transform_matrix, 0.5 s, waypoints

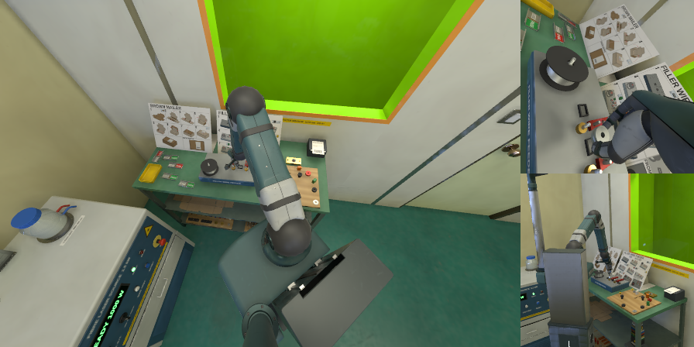R 592 -108 988, -1 -12 -99, 100 -6 0, 14, tips 15 27 124, 15 66 126, 7 45 65. Base. Head -35 56. Camera -2 132 1797, 46 -32 -83, -57 -82 0
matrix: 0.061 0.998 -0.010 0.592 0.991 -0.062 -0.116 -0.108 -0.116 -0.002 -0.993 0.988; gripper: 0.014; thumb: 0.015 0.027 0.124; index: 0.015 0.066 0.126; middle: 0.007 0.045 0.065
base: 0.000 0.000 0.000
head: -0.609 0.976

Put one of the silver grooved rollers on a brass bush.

matrix: 0.031 0.999 -0.004 0.614 0.993 -0.032 -0.110 -0.094 -0.110 -0.001 -0.994 0.970; gripper: 0.000; thumb: 0.015 0.034 0.123; index: 0.016 0.058 0.124
